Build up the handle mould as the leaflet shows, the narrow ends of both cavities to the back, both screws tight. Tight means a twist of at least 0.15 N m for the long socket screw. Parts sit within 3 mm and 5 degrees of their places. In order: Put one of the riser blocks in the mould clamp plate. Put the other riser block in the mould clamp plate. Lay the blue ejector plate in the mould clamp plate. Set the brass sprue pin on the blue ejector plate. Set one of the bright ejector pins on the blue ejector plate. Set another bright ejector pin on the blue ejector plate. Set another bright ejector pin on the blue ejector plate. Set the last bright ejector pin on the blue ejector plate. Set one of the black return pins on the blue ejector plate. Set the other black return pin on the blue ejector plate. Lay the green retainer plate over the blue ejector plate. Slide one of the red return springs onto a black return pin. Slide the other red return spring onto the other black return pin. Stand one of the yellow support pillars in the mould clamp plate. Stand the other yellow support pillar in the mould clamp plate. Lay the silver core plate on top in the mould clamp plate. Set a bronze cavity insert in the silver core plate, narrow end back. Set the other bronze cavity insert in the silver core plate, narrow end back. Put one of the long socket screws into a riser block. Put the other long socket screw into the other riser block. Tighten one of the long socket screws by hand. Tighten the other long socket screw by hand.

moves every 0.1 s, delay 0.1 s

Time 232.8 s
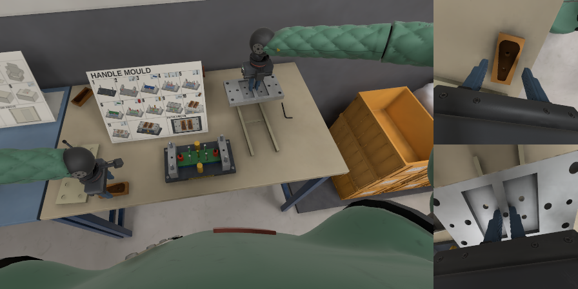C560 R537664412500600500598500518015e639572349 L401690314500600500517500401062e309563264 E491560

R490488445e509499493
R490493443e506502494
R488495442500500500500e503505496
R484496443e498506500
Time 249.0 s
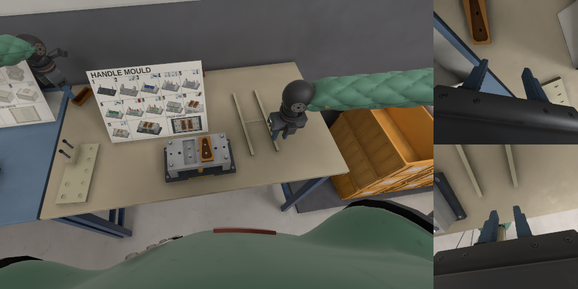C560 R555665352501600500599499514028e669567318 L340669413500600499579499438062e325556300 E491560

L487526542501485501500e545535549
L491537528501489501500
L495540514501494501500
L497533503
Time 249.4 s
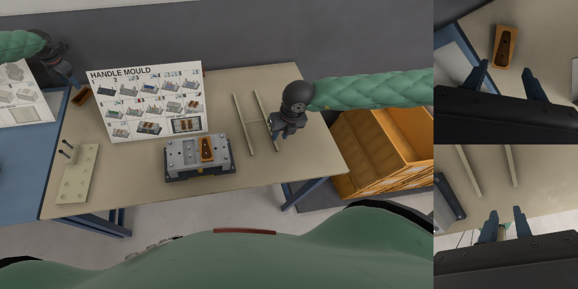C560 R555665352500600500599499514028e669567318 L334679431500600499590499457062e339567316 E491560

L499520498
L500508497
hold
hold
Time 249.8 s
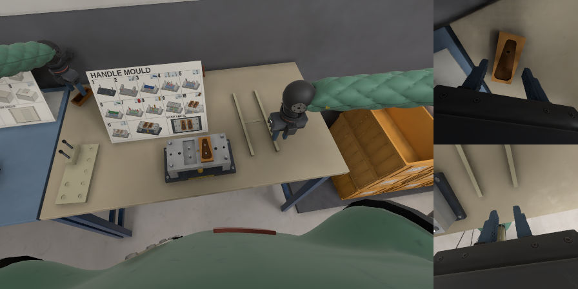C560 R555665352500600501599499514028e669567317 L334690432500600499591500459062e344574319 E491560

L500499499
L500500499
L500503499
L500507499
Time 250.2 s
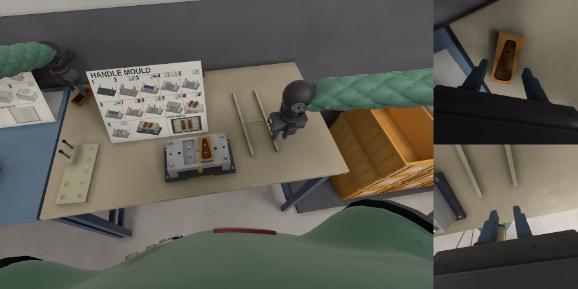C560 R555665352500600500599500514028e669567318 L334690432500600500591500459062e344575319 E491560

L500511499
L501513499e521518513
L502511499e521516514
L501506499
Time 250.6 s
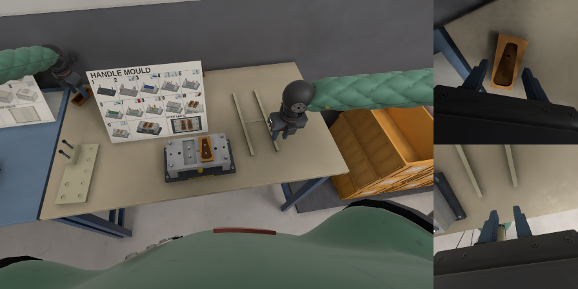C560 R555665352500600500599499514028e669567318 L334695432500600500591500459062e346578321 E491560

hold
hold
L500497499500499500460
L500498499500499500460
